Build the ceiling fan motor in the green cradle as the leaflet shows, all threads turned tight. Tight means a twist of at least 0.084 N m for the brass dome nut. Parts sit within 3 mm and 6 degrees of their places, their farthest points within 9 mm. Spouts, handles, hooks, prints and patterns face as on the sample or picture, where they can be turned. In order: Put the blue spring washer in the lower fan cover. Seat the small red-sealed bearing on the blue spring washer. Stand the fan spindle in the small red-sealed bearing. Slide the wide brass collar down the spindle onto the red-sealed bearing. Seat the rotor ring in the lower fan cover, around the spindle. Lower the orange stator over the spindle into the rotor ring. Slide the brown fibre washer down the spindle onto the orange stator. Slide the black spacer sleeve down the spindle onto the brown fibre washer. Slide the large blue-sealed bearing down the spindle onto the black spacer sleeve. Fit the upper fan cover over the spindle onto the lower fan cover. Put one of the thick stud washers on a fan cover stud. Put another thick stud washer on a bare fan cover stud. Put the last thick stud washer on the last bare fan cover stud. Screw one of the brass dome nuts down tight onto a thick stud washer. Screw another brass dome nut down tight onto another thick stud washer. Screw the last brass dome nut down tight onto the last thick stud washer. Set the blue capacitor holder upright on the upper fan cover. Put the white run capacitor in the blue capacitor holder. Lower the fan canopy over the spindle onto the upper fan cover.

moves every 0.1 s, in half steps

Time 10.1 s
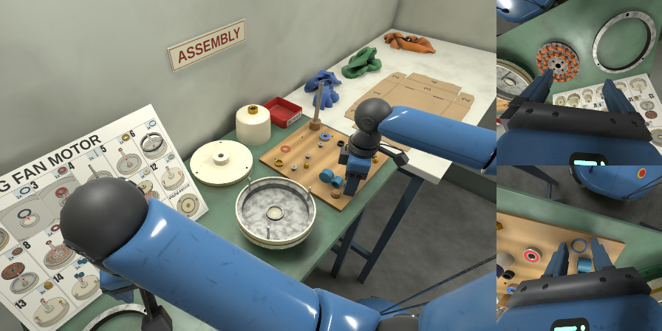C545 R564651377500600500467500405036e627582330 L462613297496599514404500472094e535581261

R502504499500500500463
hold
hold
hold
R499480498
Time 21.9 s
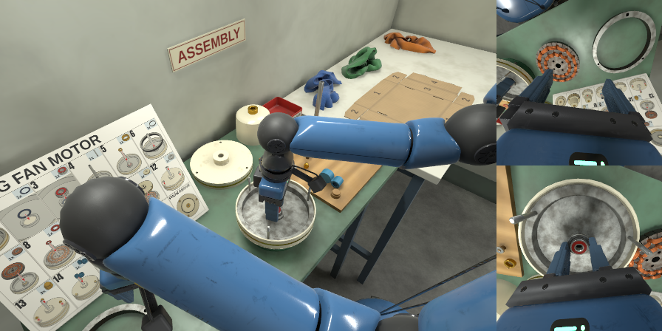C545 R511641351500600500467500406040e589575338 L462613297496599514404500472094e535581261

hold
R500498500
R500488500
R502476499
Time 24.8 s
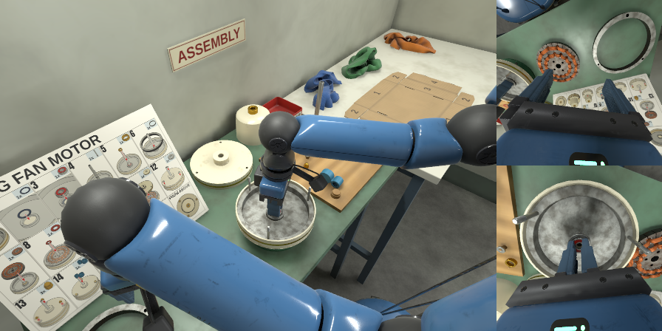C545 R511640351500600500467500406013e589576338 L462613297496599515404500472094e535581261

R500500500
R501486502
R505474509501500504520
R519470529504502509500
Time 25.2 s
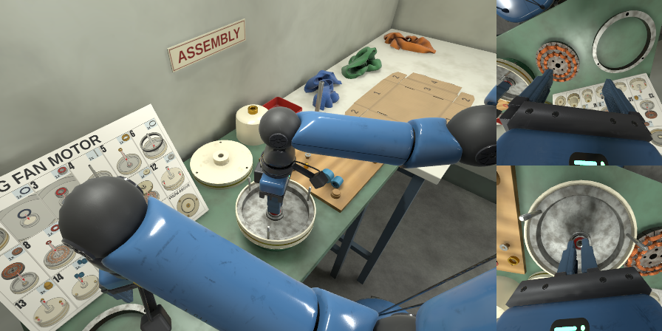C545 R511637352499600500467500406013e591576338 L462613297496599514404501472094e535581261

R534470551505504513500
R546472570506506517500
R551476583507506519500
R555480588508506521500
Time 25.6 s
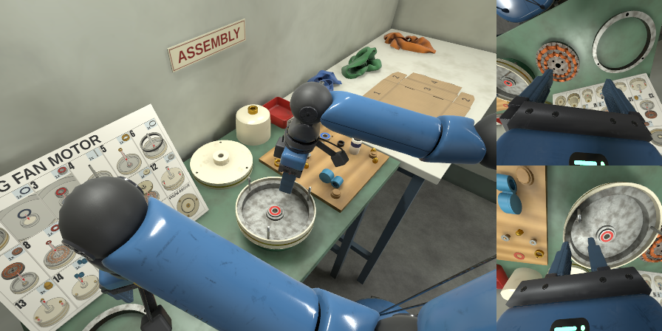C545 R520631366487599505463500407033e604580339 L462613297496599515404501472094e535581261

R555484588510506522500
R555490588510506520500
R553498589510506520500
R551504590510506520500
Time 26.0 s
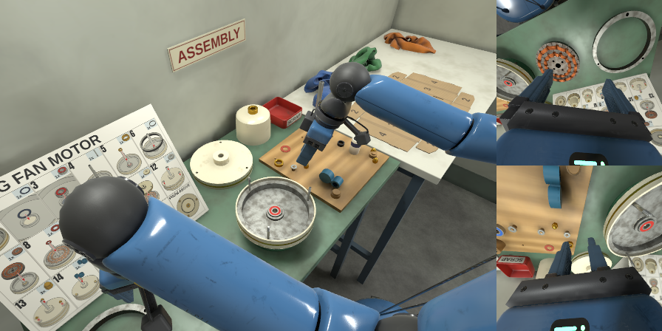C545 R532628386471595512459499409033e617582337 L462613297496599515404501472094e535581261

R552510592511506519500
R550510592512506521500
R550508592512506521500
R552508592512504519500
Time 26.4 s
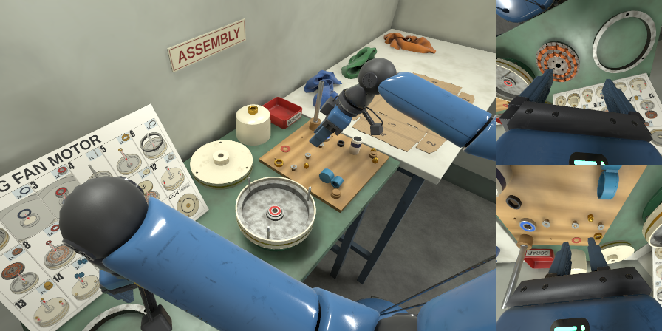C545 R544630406457588521456500410033e622582334 L462613297496599515404501472094e535581261

R552508592512504519500
R550510594512506521500
R550510592512506521500
R544512584511504517500
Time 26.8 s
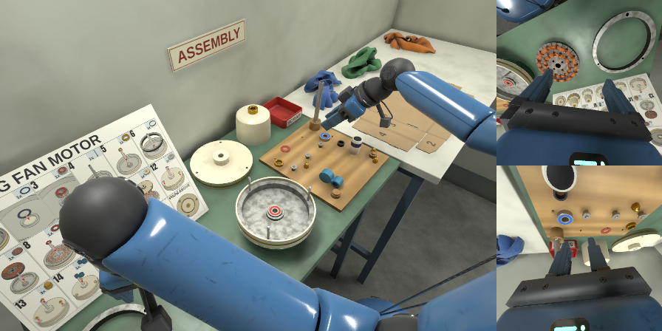C545 R555632427445578530453500412033e621582337 L462613297496599515404501472094e535581261

R534512573508504516500
R515510550506504511500
R498508529
R493506511
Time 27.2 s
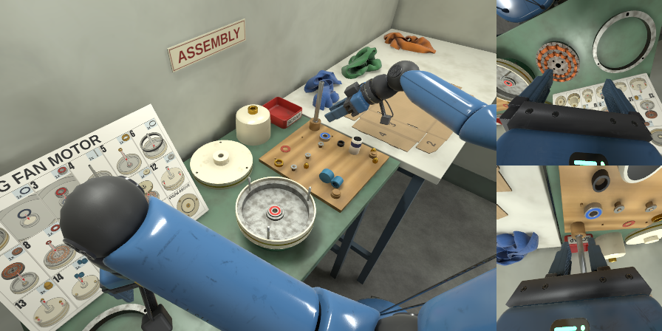C545 R559635438439572534451500413033e620582343 L462613297496599514404500472094e535581261

hold
R499500498500500500500
hold
hold
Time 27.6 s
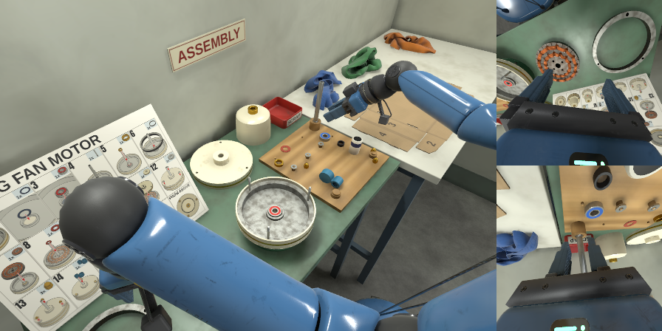C545 R559635439440572534451500413033e620581344 L462613297496599514404500472094e535581261

R488508507
R473514514
R467518519
R467518519
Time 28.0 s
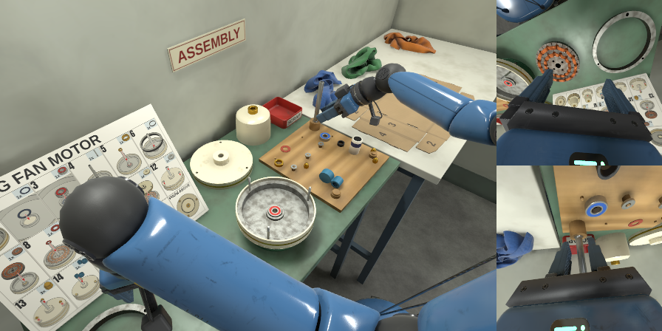C545 R553638442440572534451500413033e618581348 L462613297496599514404500472094e535581261

R473514514
R482508509
hold
R500500500
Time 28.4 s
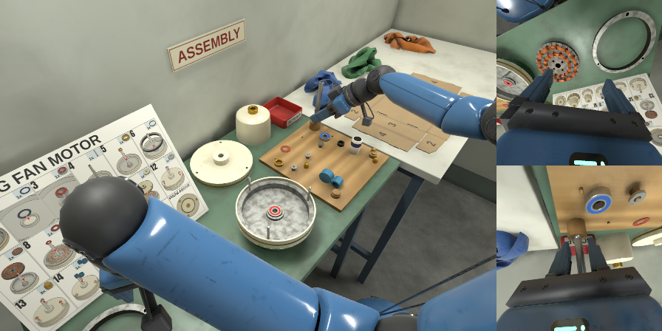C545 R550640444440572534451500413033e615580352 L462613297496599514404500472094e535581261

R502502499500500500467
hold
R500500500
hold
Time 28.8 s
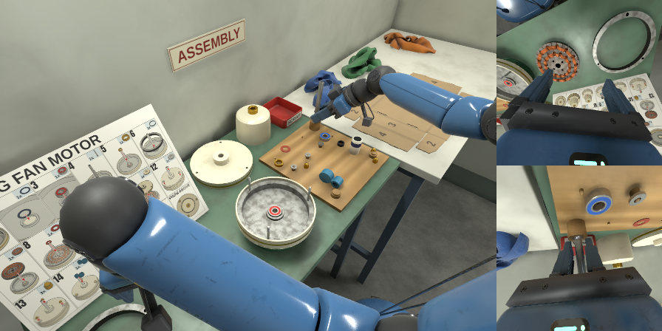C545 R550640444440572534451500413018e615580352 L462613297496599514404500472094e535581261

hold
hold
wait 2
R500478500
R500456500
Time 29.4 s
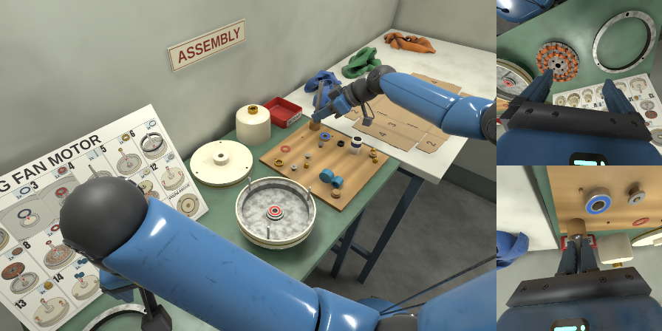C545 R550640444440572534451500413013e616580352 L462613297496599514404500472094e535581261

R500450500
R498454494
R491464476501502502500
R480476454
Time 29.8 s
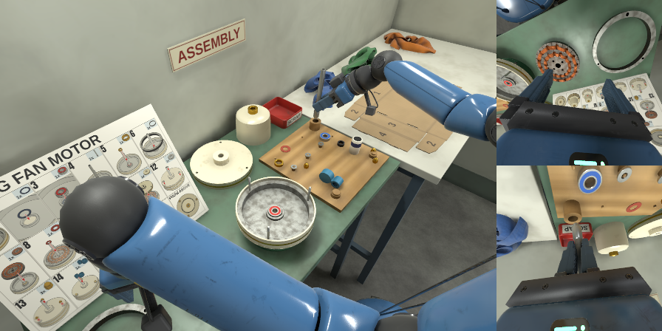C545 R549629442440572535450500413013e617581348 L462613297496599514404500472094e535581261

R469482430501504502500
R464480415501508502500
R461480408501508502500
R460482406501506502500
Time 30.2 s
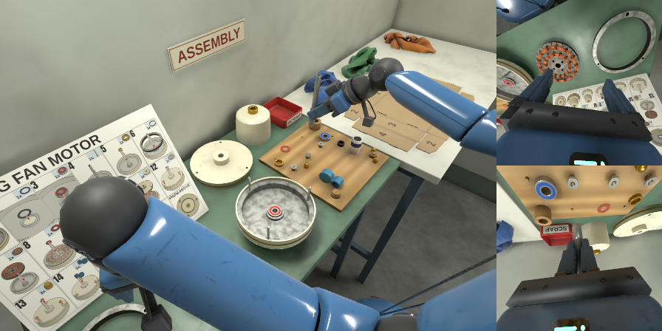C545 R541625424441571538446500416013e621582336 L462613297496599514404500472094e535581261

R461484408501506502500
R461486408501508502500
R461486408500508500500
R461486408498506501500
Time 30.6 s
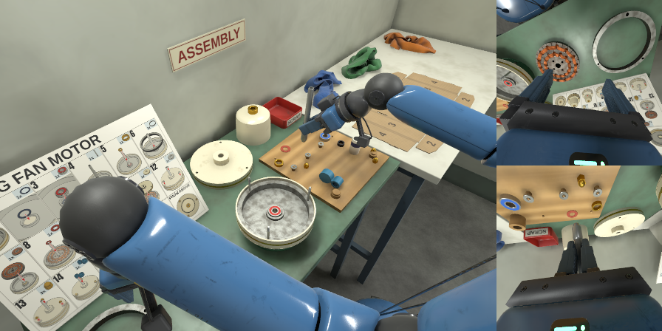C545 R534622406443571542442501419013e628582329 L462613297496599514404500472094e535581261

R461490408498506501500
R460494406498508501500
R458496407498508501500
R459498409500506500500
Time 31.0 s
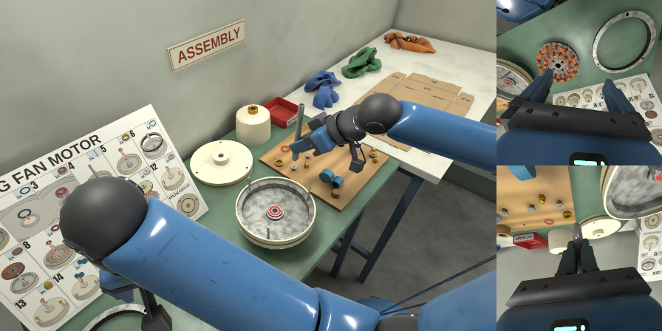C545 R524620383446571545436500423013e631582330 L462613297496599514404500472094e535581261

R460500406499506498500
R460500406497508499500
R459500409498508501500
R461502414498506501500
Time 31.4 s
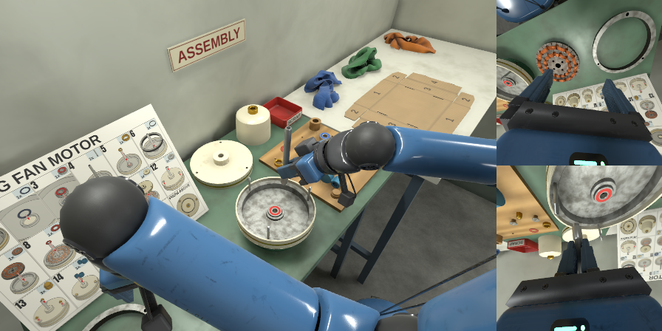C545 R515621362449571548432501427013e625582333 L462613297496599514404500472094e535581261

R469506430498504501500
R480510452498504501500
R492518478
R500524494499500498500
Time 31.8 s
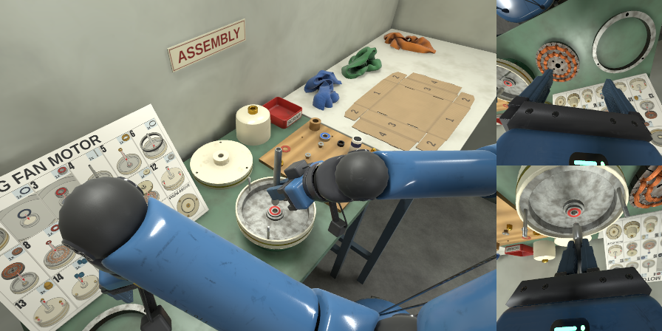C545 R510623351450572549430500429013e619582332 L462613297496599514404501472094e535581261

R500516500
R501504502
hold
hold
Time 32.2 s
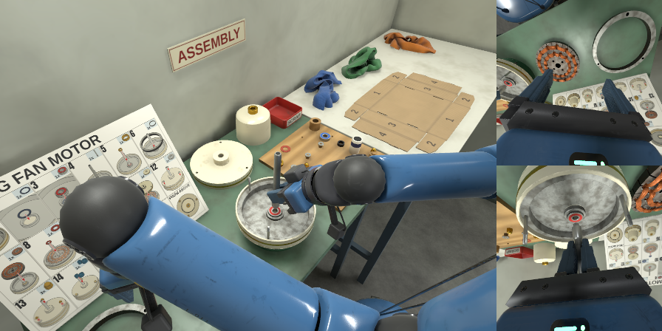C545 R510626351451572548430500429013e618582332 L462613297496599514404500472094e535581261

hold
R500510500
R502522499
R502520499501500502500
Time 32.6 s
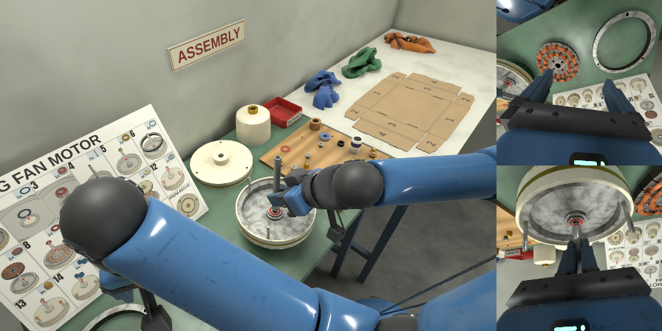C545 R510629351451572549430500429013e618582332 L462613297496599514404500472094e535581261

R502516499
R502522499
R504534500
R505544502
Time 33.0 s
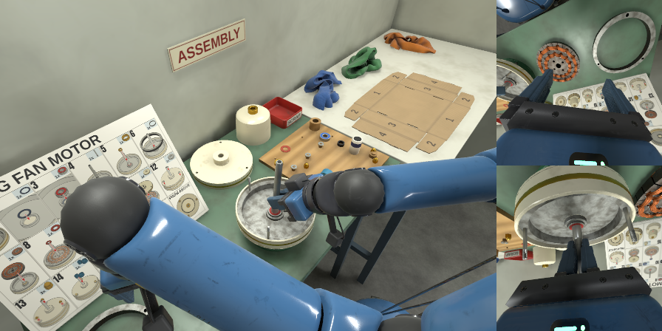C545 R510631351449570550430499429013e619582332 L463613297496599515404500472094e535581261

R506550504
R506546504
hold
hold
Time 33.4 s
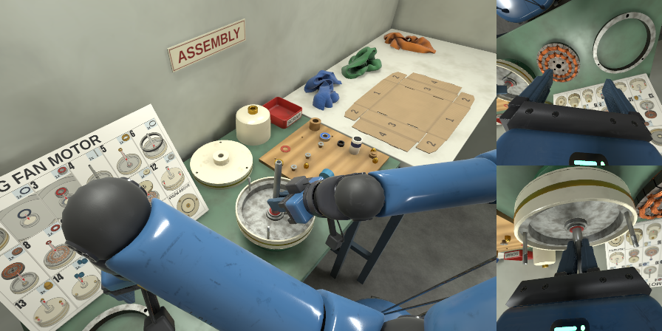C545 R510632351448569550430499429013e619582332 L463613296496599515404500472094e535581261

R505530502496500495500
R503518503499500496500
R501508502499500496500
R500502500499500498520
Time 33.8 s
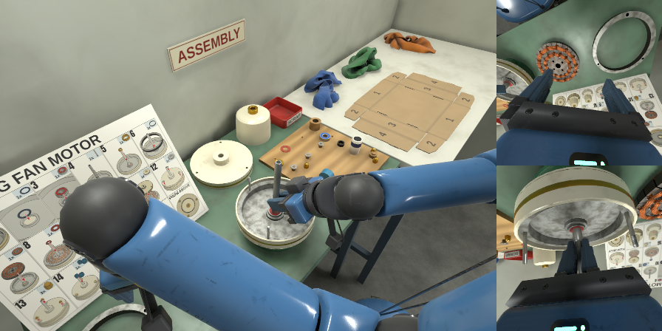C545 R510632351448569551430500429013e619582332 L462613297496599514404500472094e535581261

R500500500500500500500
hold
hold
hold
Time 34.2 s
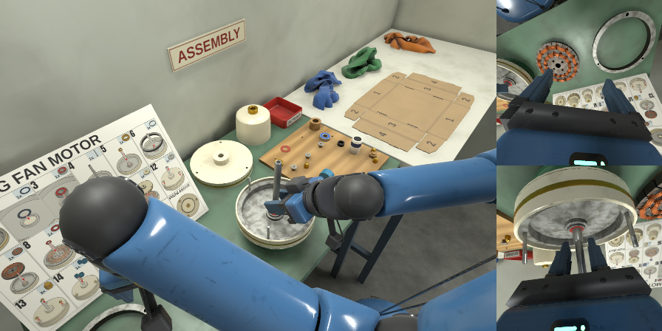C545 R510632351448569551430500429033e619582332 L462613297496599514404500472094e535581261

hold
R503498497
R516488485
R530476472
R537472467
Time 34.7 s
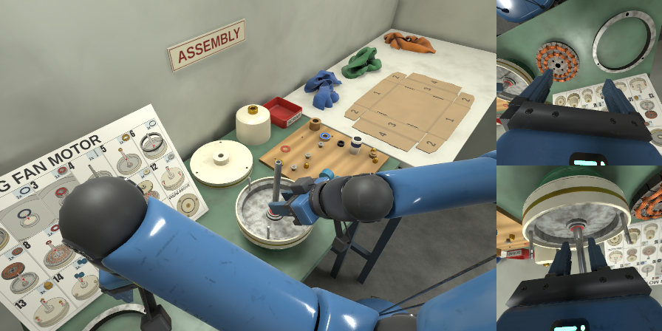C545 R513629348448569550430500429033e622582333 L462613297496599514404501472094e535581261

R538470475500500500505
R542464503
R543460535497500499500
R535472566
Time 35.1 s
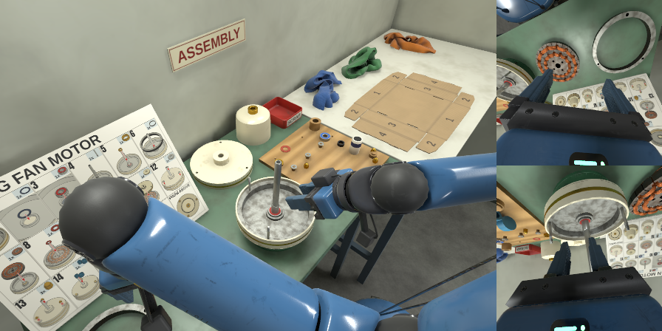C545 R523621348448570550430499428038e631582335 L462613297496599515404501472094e535581261

R523490590499500498500
R505510599499500498500
R491526600
R481536601
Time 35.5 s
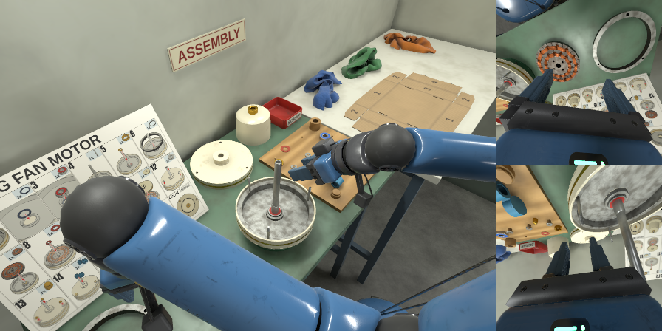C545 R525623369449571549430499428038e634582332 L462613297496599514404500472094e535581261

R478542600501500497500
R475542599
R472542596
R472544590
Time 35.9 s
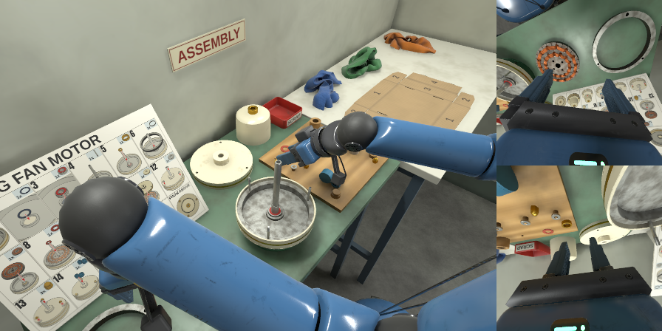C545 R519632391450571549430500428038e623582333 L462613297496599515404500472094e535581261

R476542578499500498500
R482536549
R491528522
R498516507
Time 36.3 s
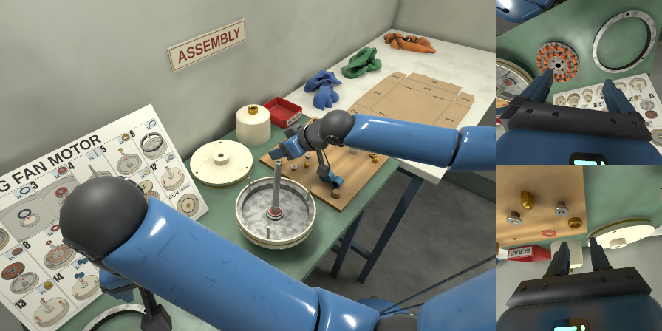C545 R516640403450572548430500428038e614582338 L462613297496599514404500472094e535581261

hold
R500500500
hold
hold
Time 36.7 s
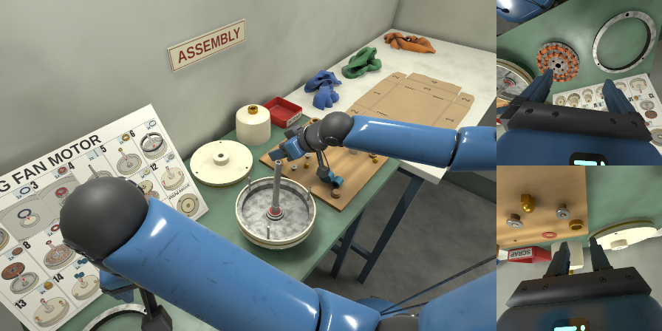C545 R516641403450572549430500428038e614582338 L462613297496599514404500472094e535581261

R499518498
R499536498498500501500
R499536498
R500526500
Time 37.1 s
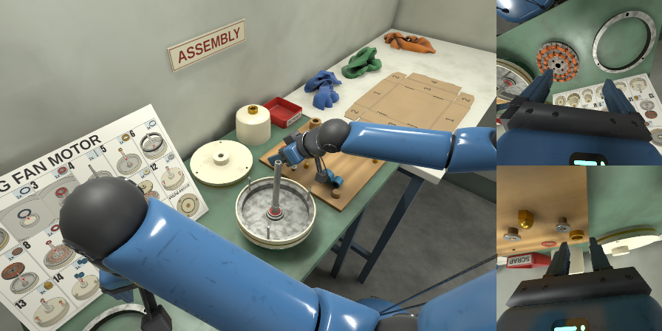C545 R515647403450572548430500428038e612581339 L462613297496599514404500472094e535581261

R502514499
hold
hold
R499500498500500500461
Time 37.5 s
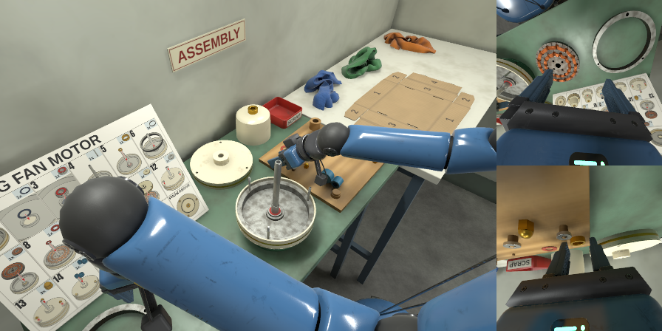C545 R515649403450572548430500428038e612581339 L462613297496599514404500472094e535581261

hold
R500498500
hold
hold
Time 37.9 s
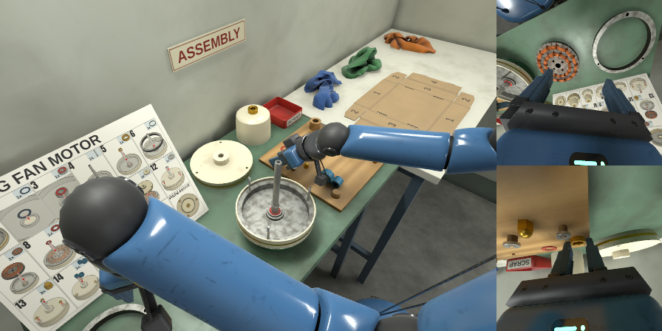C545 R515648403450572548430500428027e612581339 L462613297496599514404500472094e535581261

hold
hold
hold
R499482498
R499462492
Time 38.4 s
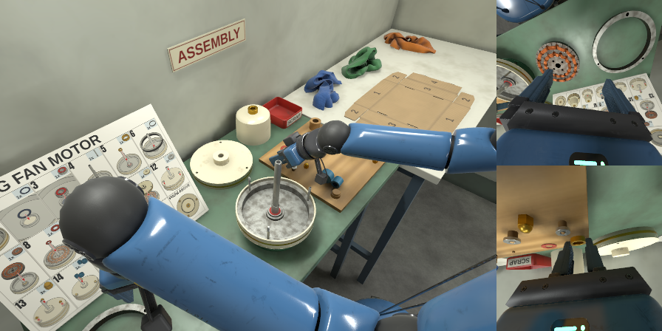C545 R515646402450572548430500428025e612581339 L462613297496599514404500472094e535581261

R497442475
R496426461
R493414453
R494412449
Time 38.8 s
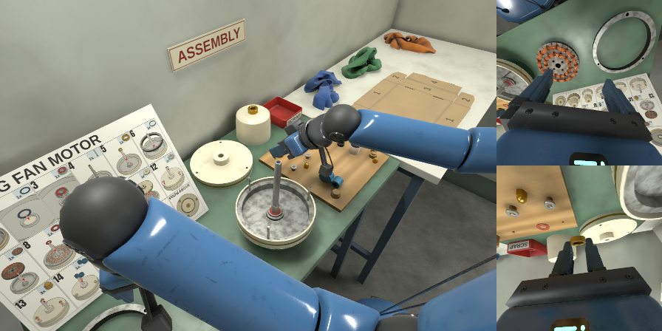C545 R514629394450572548430500428025e617582336 L462613297496599514404500472094e535581261

R492412445
R490414444
R489416442
R488418440
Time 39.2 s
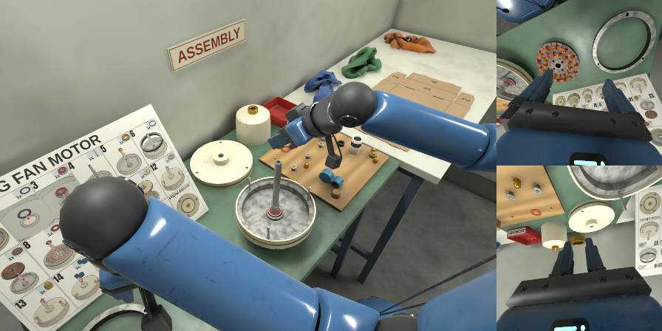C545 R513612382450572548430500428025e618582334 L462613297496599514404500472094e535581261

R487420437
R485422433
R487432426
R489442421
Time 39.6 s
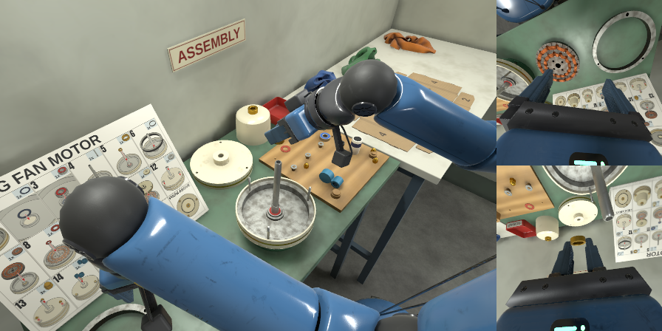C545 R510594365450572548430500428025e614582334 L462613297496599514404500472094e535581261

R491466420
R493488430
R496508456
R499520481
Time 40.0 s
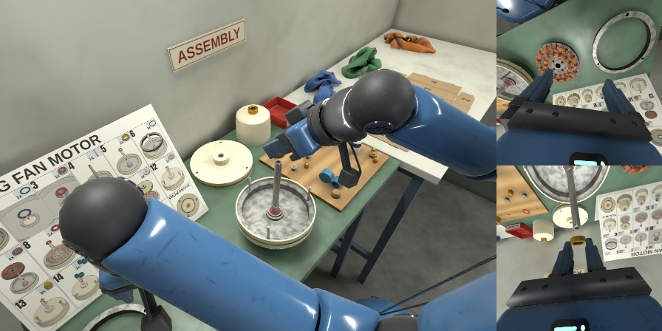C545 R509593353450572548430500428025e611581332 L462613297496599514404500472094e535581261

R500516496
hold
hold
hold
hold
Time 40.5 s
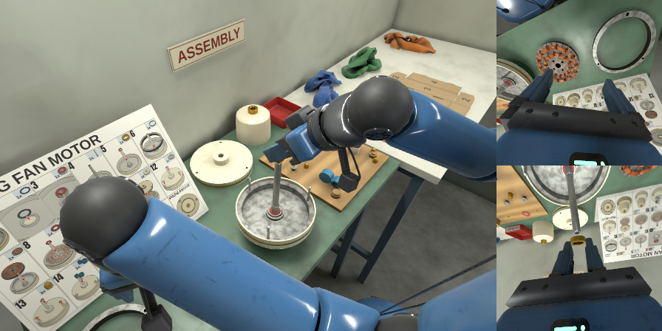C545 R509594353450572548430500428025e612581332 L462613297496599514404500472094e535581261

R499508498
R501518497
R502518499
R502514499
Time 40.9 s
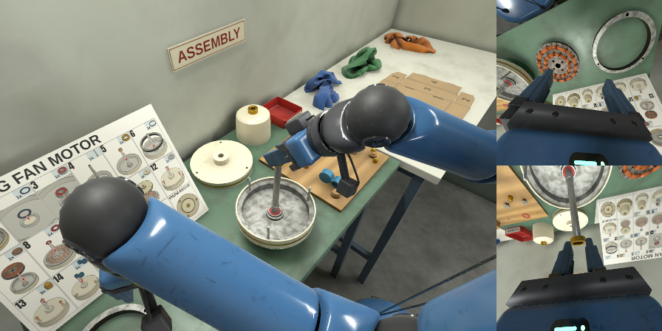C545 R509597352450572548430500428025e613582332 L462613297496599514404500472094e535581261

R500508500
hold
hold
hold
